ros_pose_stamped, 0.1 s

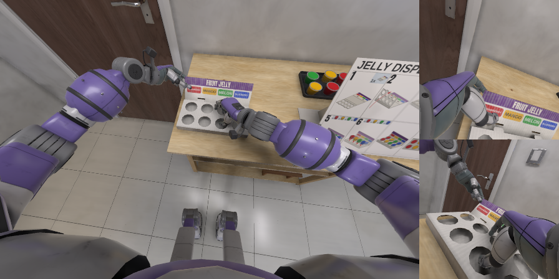R 479 -15 27, 21 37 -91, 87 35 34, 33, tips 17 15 124, 15 82 126, 6 43 72, -10 41 64. L 592 119 85, -1 -81 -59, -94 -20 28, 23, tips 15 -21 124, 15 -74 125, 7 -43 74, -10 -41 66. Base. Head 3 65. Camera 142 4 504, 43 3 -90, 6 -100 0
right_pose: {position: {x: 0.4790, y: -0.0146, z: 0.0272}, orientation: {x: -0.529, y: -0.820, z: -0.217, w: 0.012}}
right_gripper: {position: 0.0331}
right_thumb: {thumb_x: 0.0166, thumb_y: 0.0146, thumb_z: 0.1241}
right_index: {index_x: 0.0148, index_y: 0.0822, index_z: 0.1255}
right_middle: {middle_x: 0.0064, middle_y: 0.0433, middle_z: 0.0717}
right_ring: {ring_x: -0.0100, ring_y: 0.0408, ring_z: 0.0640}
left_pose: {position: {x: 0.5923, y: 0.1193, z: 0.0845}, orientation: {x: 0.730, y: -0.512, z: 0.257, w: 0.373}}
left_gripper: {position: 0.0230}
left_thumb: {thumb_x: 0.0154, thumb_y: -0.0208, thumb_z: 0.1243}
left_index: {index_x: 0.0148, index_y: -0.0742, index_z: 0.1254}
left_middle: {middle_x: 0.0065, middle_y: -0.0433, middle_z: 0.0739}
left_ring: {ring_x: -0.0100, ring_y: -0.0406, ring_z: 0.0655}
base: {forward: 0.0000, left: 0.0000, turn_left: 0.000}
head: {pan: 0.060, tilt: 1.127}

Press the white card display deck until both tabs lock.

right_pose: {position: {x: 0.4799, y: -0.0143, z: 0.0203}, orientation: {x: -0.530, y: -0.819, z: -0.218, w: 0.010}}
right_gripper: {position: 0.0393}
right_thumb: {thumb_x: 0.0146, thumb_y: 0.0096, thumb_z: 0.1249}
right_index: {index_x: 0.0148, index_y: 0.0844, index_z: 0.1255}
right_middle: {middle_x: 0.0064, middle_y: 0.0433, middle_z: 0.0727}
right_ring: {ring_x: -0.0100, ring_y: 0.0409, ring_z: 0.0637}
left_pose: {position: {x: 0.5924, y: 0.1188, z: 0.0852}, orientation: {x: 0.728, y: -0.513, z: 0.256, w: 0.375}}
left_gripper: {position: 0.0219}
left_thumb: {thumb_x: 0.0153, thumb_y: -0.0213, thumb_z: 0.1243}
left_index: {index_x: 0.0156, index_y: -0.0720, index_z: 0.1253}
left_middle: {middle_x: 0.0065, middle_y: -0.0440, middle_z: 0.0738}
left_ring: {ring_x: -0.0100, ring_y: -0.0406, ring_z: 0.0656}
